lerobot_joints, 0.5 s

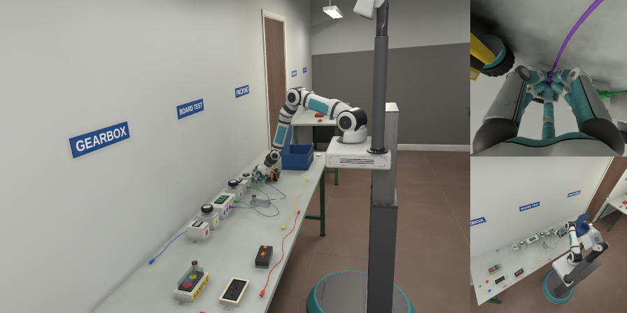R joints 27 65 93 -33 -19 -41, 680 -260 51, 61 -11 -78, 54 78 31, 11, tips 0 -17 146, 17 -1 145, 7 10 143, -7 9 143, -12 -4 143. Torso joints 833. Base. Camera -27 1761 843, 37 -89 -28, -93 -36 -8
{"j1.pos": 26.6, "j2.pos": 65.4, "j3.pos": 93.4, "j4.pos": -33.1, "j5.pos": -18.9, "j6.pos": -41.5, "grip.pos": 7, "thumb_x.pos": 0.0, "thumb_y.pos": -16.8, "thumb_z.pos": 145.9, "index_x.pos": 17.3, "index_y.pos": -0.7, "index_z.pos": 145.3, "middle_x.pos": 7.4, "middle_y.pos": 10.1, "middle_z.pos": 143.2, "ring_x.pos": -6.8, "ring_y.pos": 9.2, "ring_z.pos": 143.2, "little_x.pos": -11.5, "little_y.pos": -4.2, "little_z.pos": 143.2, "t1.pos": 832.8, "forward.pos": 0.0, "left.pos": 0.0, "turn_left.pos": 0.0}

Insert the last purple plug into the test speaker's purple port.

{"j1.pos": 27.6, "j2.pos": 66.7, "j3.pos": 93.4, "j4.pos": -32.8, "j5.pos": -24.8, "j6.pos": -43.3, "grip.pos": 0, "thumb_x.pos": 0.0, "thumb_y.pos": -8.2, "thumb_z.pos": 141.4, "index_x.pos": 3.4, "index_y.pos": -0.8, "index_z.pos": 139.0, "middle_x.pos": 2.6, "middle_y.pos": 3.5, "middle_z.pos": 139.3, "ring_x.pos": -2.2, "ring_y.pos": 3.4, "ring_z.pos": 139.3, "little_x.pos": -4.5, "little_y.pos": -1.3, "little_z.pos": 139.0, "t1.pos": 832.8, "forward.pos": 0.1, "left.pos": 0.0, "turn_left.pos": 0.0}
